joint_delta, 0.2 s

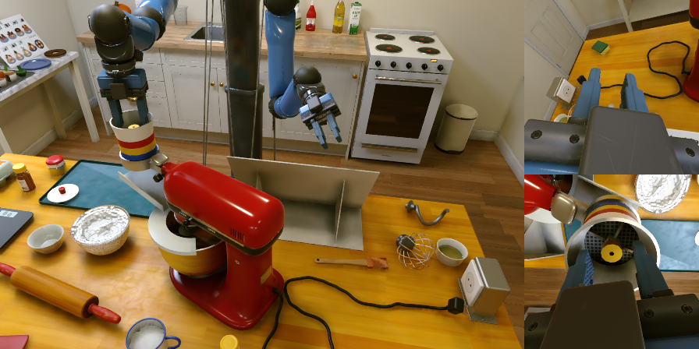R joints -22 79 32 0 -111 0, 703 39 414, 0 0 -100, 38 -93 0, 49. L joints 32 6 130 0 -66 -35, 533 493 360, 80 49 -34, 26 -80 -54, 27. Torso joints 838. Base. Camera 1335 587 837, -76 -26 -60, -33 94 1

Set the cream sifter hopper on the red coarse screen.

R500503493500503500484 L500501500500499500500 B500500500
